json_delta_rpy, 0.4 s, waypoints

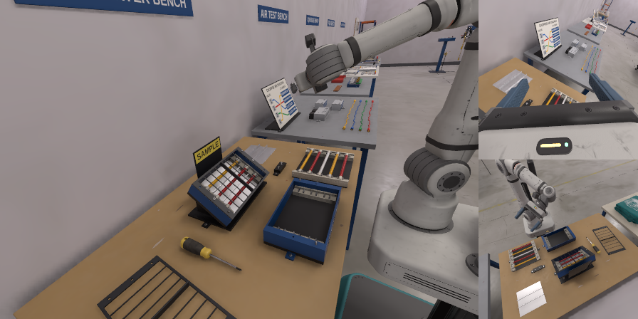R 432 -11 400, 41 -85 -32, -79 -51 34, 110. Base. Camera 186 752 532, 53 -71 -46, -82 -56 -8

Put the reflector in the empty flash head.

{"arm": {"position": {"x": 5.0, "y": -4.1, "z": -5.2}, "rotation": {"roll": 1.3, "pitch": -0.1, "yaw": -0.3}}}
